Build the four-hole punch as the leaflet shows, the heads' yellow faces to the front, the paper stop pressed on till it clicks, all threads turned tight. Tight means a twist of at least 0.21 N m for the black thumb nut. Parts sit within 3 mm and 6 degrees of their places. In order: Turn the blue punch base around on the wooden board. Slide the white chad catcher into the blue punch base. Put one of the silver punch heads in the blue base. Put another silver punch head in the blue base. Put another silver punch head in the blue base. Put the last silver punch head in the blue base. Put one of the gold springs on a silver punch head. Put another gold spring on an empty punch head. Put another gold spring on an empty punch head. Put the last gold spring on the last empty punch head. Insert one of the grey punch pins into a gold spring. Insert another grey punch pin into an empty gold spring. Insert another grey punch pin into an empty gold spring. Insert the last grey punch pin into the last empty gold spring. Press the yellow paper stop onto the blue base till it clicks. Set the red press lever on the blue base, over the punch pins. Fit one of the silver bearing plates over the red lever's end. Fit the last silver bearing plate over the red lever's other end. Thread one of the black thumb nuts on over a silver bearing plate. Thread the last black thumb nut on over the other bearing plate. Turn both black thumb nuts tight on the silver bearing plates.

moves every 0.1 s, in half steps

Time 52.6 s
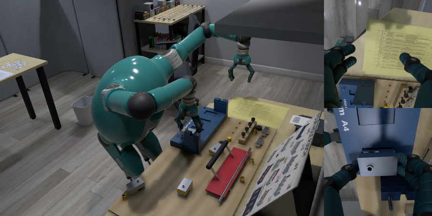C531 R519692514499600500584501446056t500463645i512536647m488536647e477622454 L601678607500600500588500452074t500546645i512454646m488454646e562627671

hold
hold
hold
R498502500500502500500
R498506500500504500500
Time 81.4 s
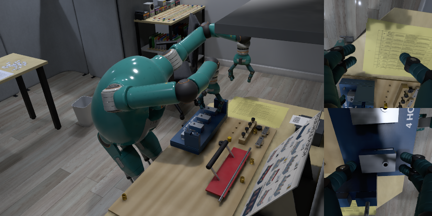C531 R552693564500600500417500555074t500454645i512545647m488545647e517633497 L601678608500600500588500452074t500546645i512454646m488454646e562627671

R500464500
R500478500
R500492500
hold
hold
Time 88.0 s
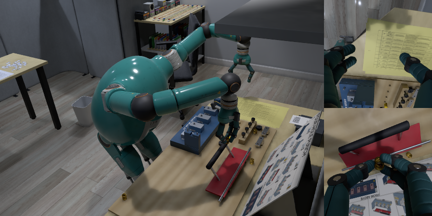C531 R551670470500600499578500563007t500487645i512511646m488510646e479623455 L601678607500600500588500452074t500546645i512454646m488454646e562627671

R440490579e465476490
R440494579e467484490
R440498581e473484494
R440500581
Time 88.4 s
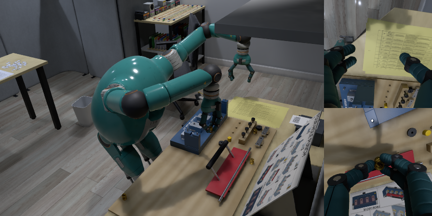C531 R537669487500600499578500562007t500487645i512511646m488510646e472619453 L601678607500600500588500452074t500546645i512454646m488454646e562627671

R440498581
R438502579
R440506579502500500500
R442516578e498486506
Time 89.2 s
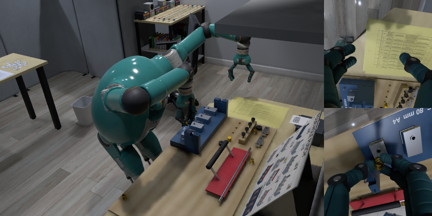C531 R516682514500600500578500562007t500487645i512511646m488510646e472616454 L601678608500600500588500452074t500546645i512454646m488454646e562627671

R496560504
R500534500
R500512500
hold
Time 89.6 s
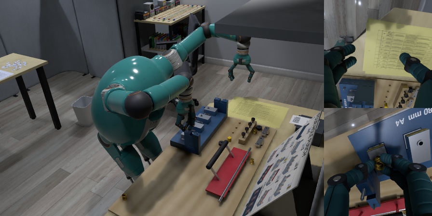C531 R516688515500600500578500562007t500487645i512511646m488510646e475620453 L601678608500600500588500452074t500546645i512454646m488454646e562627671

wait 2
R502502502
R500506502
R500510502
R500510500
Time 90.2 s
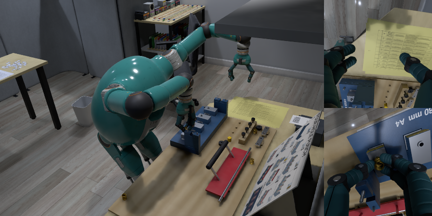C531 R516689515500600500578500562007t500487645i512511646m488510646e475621453 L601678608500600500588500452074t500546645i512454646m488454646e562627671

R500508500
R500508500
hold
hold
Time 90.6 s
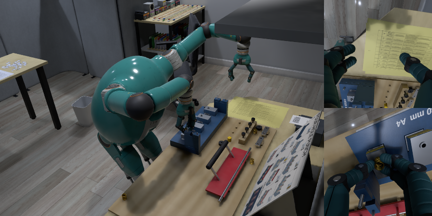C531 R516691515500600500578500562007t500487645i512511646m488510646e476621453 L601678608500600500588500452074t500546645i512454646m488454646e562627671

hold
R500502500t500503499i500497499m500497499
Rt500501500i500499500m500499500
Rt500498500i500502500m500502500
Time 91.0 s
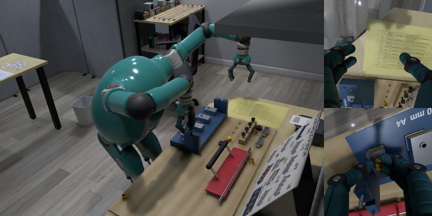C531 R516691515500600500578500562008t500486645i512511646m488511647e476622453 L601678607500600500588500452074t500546645i512454646m488454646e562627671

Rt500498500i500503500m500503500
Rt500496500i500504500m500504500
R500496500t500492500i500509500m500511500
R500470500m500509500
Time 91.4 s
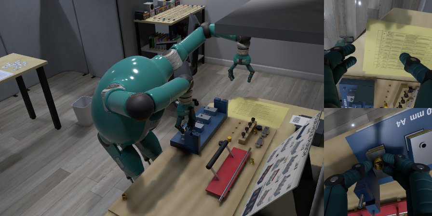C531 R516690515500600500578500562020t500480645i512517646m488517647e476621453 L601678607500600500588500452074t500546645i512454646m488454646e562627671

R504440498t500495500
R521422488e487464511
R540420477
R563432461i500501500
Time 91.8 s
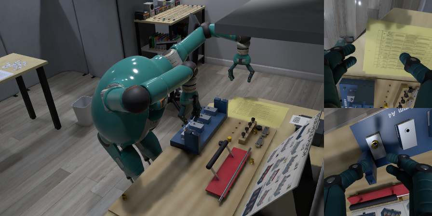C531 R522674512500600500578500562028t500477645i512521646m488522647e473615455 L601678608500600500588500452074t500546645i512454646m488454646e562627671

R579452452
R588472445
R590484445e535508515
R592494443e542508521
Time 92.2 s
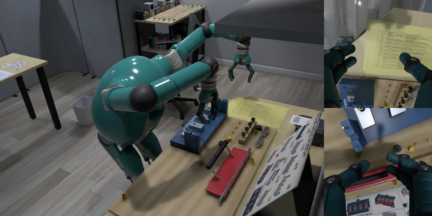C531 R541668500500600501578500563028t500477645i512522646m488522647e479616457 L601678607500600500588500452074t500546645i512454646m488454646e562627671

R592498443e546510525
R594504443e550514528
R592512445
R590524445
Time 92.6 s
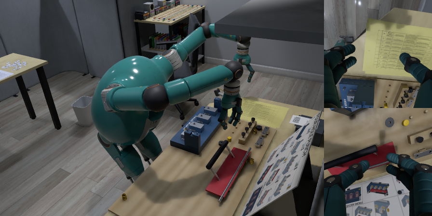C531 R561669488500600501578500563028t500477645i512522646m488522647e489620463 L601678608500600500588500452074t500546645i512454646m488454646e562627671

R586536446
R581552452
R571568459
R556586468498500500500
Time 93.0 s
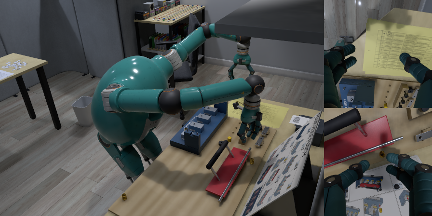C531 R577681478500600501578500563028t500477645i512522646m488522647e502629472 L601678608500600500588500452074t500546645i512454646m488454646e562627671

R538594477e532550526
R521586486
R510564493
R504538498
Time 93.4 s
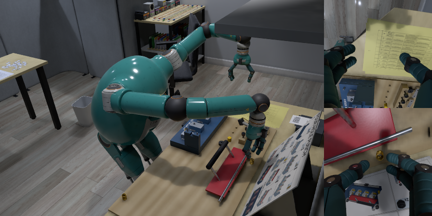C531 R581698476499600500578500563028t500477645i512522646m488522647e507639475 L601678607500600500588500452074t500546645i512454646m488454646e562627671

hold
hold
hold
R500518500
R502536500
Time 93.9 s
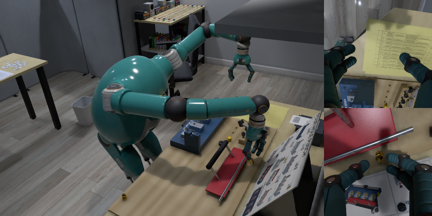C531 R582699476500600500578500563028t500477645i512522646m488522647e507640475 L601678608500600500588500452074t500546645i512454646m488454646e562627671

R502542500
R500534500
R500520500
hold
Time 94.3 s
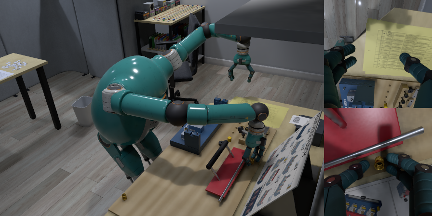C531 R582706475500600500578500563028t500477645i512522646m488522647e507644474 L601678607500600500588500452074t500546645i512454646m488454646e562627671

hold
hold
Rt500504500i500495500m500495500
hold
Rt500504500m500495500
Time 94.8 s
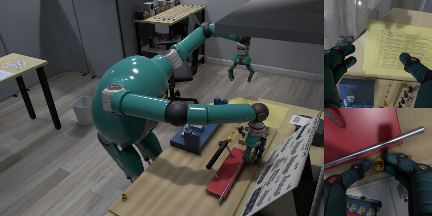C531 R582706475500600500578500563021t500480645i512518646m488518647e507644474 L601678608500600500588500452074t500546645i512454646m488454646e562627671

Rt500504500i500495500m500495500
Rt500504500i500495500m500495500
Rt500504500i500495500m500495500
Rt500504500i500495500m500495500
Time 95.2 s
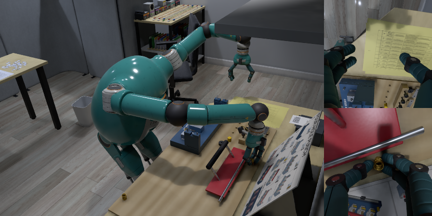C531 R582706475500600500578500563012t500484645i512513647m488513647e507644474 L601678608500600500588500452074t500546645i512454646m488454646e562627671

Rt500504500i500495500m500495500
Rt500502500i500499500m500495500
Rt500499500m500495500
Rt500502499i500498499m500499499
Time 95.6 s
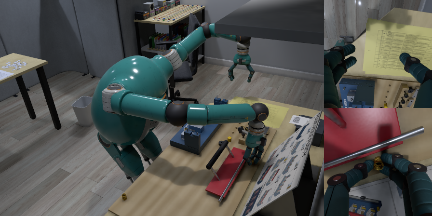C531 R582706475500600500578500563009t500484646i512513647m488509647e507644474 L601678608500600500588500452074t500546645i512454646m488454646e562627671

Rt500505498i500495498m500498498
Rt500508497i500494498m500497498
hold
R500486502t500506498
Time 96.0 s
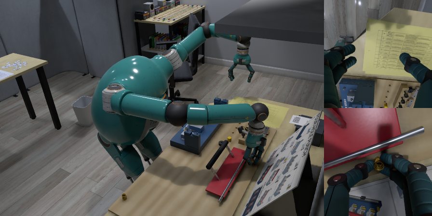C531 R582706475500600500578500563007t500486645i512512647m488509646e507644474 L601678607500600500588500452074t500546645i512454646m488454646e562627671

R498460502i500494498
R492434507
R483418517e481448489
R468418532e470442478
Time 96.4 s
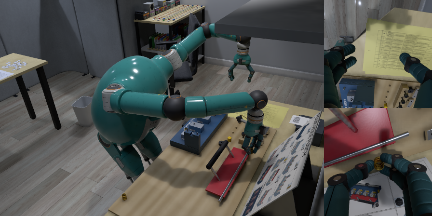C531 R579692478500600500578500563007t500486645i512512647m488509646e506637473 L601678607500600500588500452074t500546645i512454646m488454646e562627671

R453432546500500500500e462446471
R444448556
R439460565t500507497i500493497m500495498
R435476567t500508497i500492497
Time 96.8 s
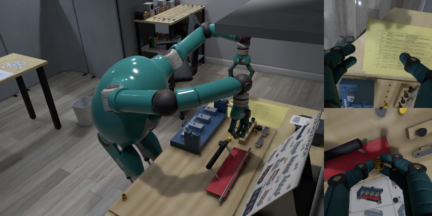C531 R567682491500600500578500563007t500487645i512512647m488509646e497627467 L601678608500600500588500452074t500546645i512454646m488454646e562627671

R433484569500500500500e468474480
R431490571m500495498e469472484
R431496571
R433498571
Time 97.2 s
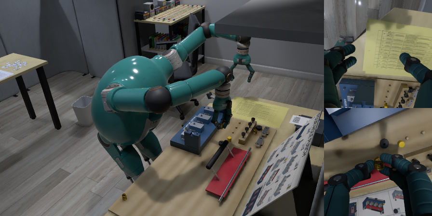C531 R552680506501600499578500563006t500487645i512512647m488509646e491622463 L601678608500600500588500452074t500546645i512454646m488454646e562627671

R433500571
R431500571e490482501
R431500571e494478506
R433508569502500500500e501484510
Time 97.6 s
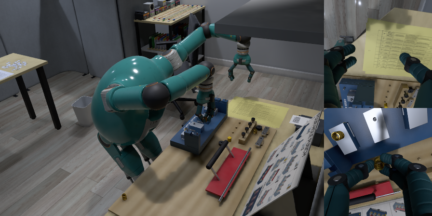C531 R537680521500600499578500562006t500487645i512512647m488509646e489618464 L601678608500600500588500452074t500546645i512454646m488454646e562627671

R435518569e507490512
R446530556
R466540535
R483536517
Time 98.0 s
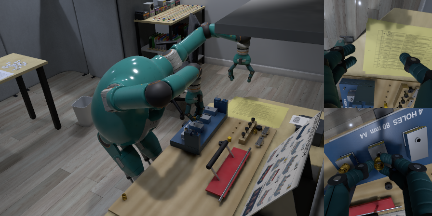C531 R527687531500600500578500562006t500487645i512512647m488509646e491618466 L601678608500600500588500452074t500546645i512454646m488454646e562627671

R494520506
hold
hold
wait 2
R502502502
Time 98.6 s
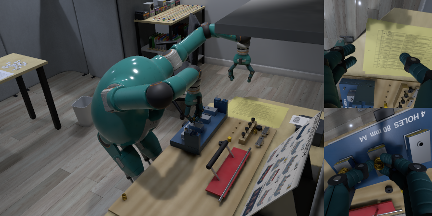C531 R526689532500600500578500562006t500487645i512512647m488509646e492619466 L601678607500600500588500452074t500546645i512454646m488454646e562627671

R504506502
R502510502
R500510500
R500510500
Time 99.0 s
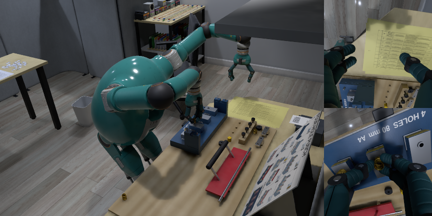C531 R527690532500600500578500562006t500487645i512512647m488509646e493620466 L601678608500600500588500452074t500546645i512454646m488454646e562627671

R500508500
hold
R500500500
hold
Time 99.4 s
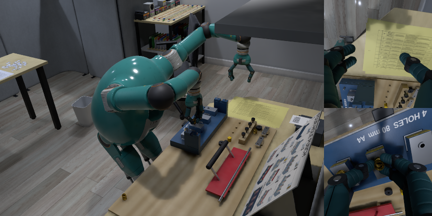C531 R527691532500600500578500562006t500487645i512512647m488508646e493620466 L601678608500600500588500452074t500546645i512454646m488454646e562627671

hold
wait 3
Rt500505498i500495498m500497499
R500502500t500501500i500499500m500499500
Rt500499500i500501500m500501500
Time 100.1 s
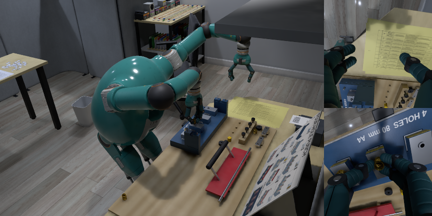C531 R527691532500600500578500562007t500487645i512512647m488509646e493620466 L601678608500600500588500452074t500546645i512454646m488454646e562627671

Rt500497500i500502500m500503500
Rt500496500i500503500m500504500
R498498500t500494500i500506500m500508500
R498472500t500492500i500508500m500511500
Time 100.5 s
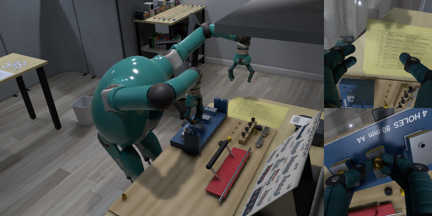C531 R527691532500600500578500562015t500482645i512515647m488513646e493620466 L601678607500600500588500452074t500546645i512454646m488454646e562627671

R498446496t500495500
R486440479
R469448458t500499500
R449466438
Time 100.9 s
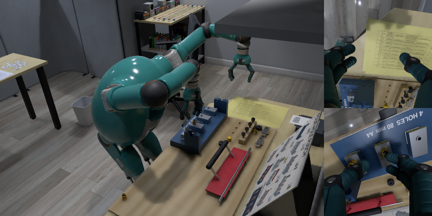C531 R524680528500600500578500562027t500477645i512522647m488521646e486616463 L601678608500600500588500452074t500546645i512454646m488454646e562627671

R438484422e408496443
R432496415
R431500413
R432502415
